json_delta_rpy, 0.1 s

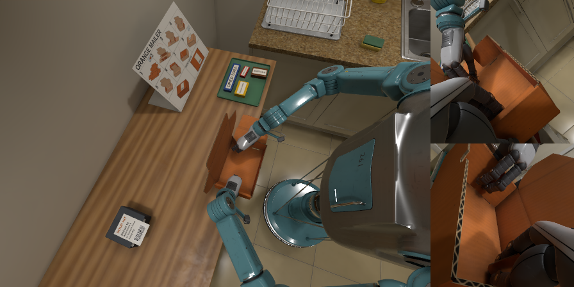R 486 -79 918, 30 1 -95, 56 81 18, 0, tips 14 43 123, 21 54 125, 5 54 126. L 456 110 933, 0 5 -100, 1 100 5, 23, tips 16 -30 124, 21 -68 125, 4 -69 124. Base. Camera 434 241 1762, 18 -34 -92, -95 -31 -7

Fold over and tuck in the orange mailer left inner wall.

{"left": {"position": {"x": 0.1, "y": 0.6, "z": -0.1}, "rotation": {"roll": -1.5, "pitch": 0.0, "yaw": -0.2}, "grip": 0.07, "thumb": {"thumb_x": 0.0, "thumb_y": -1.6, "thumb_z": -0.4}}}
